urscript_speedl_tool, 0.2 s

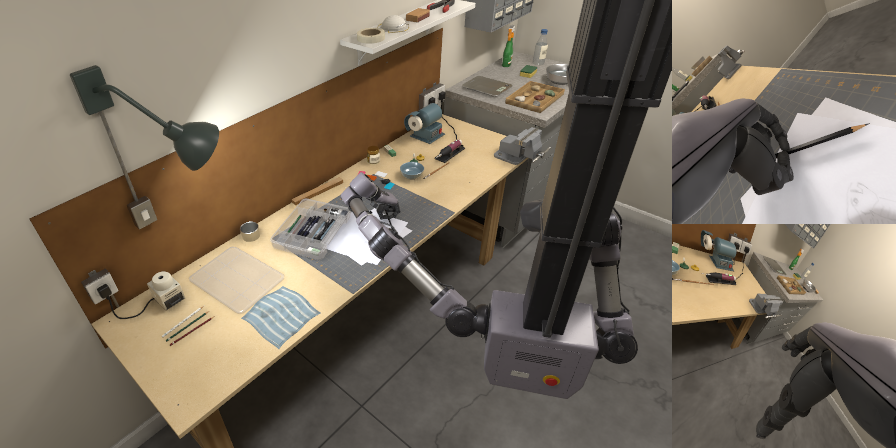R 761 924 1413, 0 100 0, 27 0 96, 96, tips 15 -12 123, 26 105 124, 5 106 125, -16 106 122, -40 102 103. L 127 1275 1596, 0 100 1, -92 0 -38, 0, tips 15 -37 108, 21 -52 110, 5 -44 66, -11 -40 58, -27 -38 53. Base. Camera 1293, -4 63 78, 100 7 0

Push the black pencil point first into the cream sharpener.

speedl(in_tool([0.000, 0.000, 0.000, 0.00, 0.00, 0.00]), a=5) # right
rq_move(0) # right
set_thumb([0.000, 0.000, 0.000]) # right
set_index([0.000, 0.000, 0.000]) # right
set_middle([0.000, 0.000, 0.000]) # right
set_ring([0.000, 0.000, 0.000]) # right
set_little([0.000, 0.000, 0.000]) # right
speedl(in_tool([-0.018, -0.012, -0.119, 0.07, -0.21, 0.00]), a=5) # left
rq_move(254) # left
set_thumb([0.000, 0.000, 0.000]) # left
set_index([0.000, 0.000, 0.000]) # left
set_middle([0.000, -0.005, -0.009]) # left
set_ring([0.000, 0.000, 0.000]) # left
set_little([-0.001, -0.004, -0.010]) # left
set_base([0.000, 0.000, 0.00])
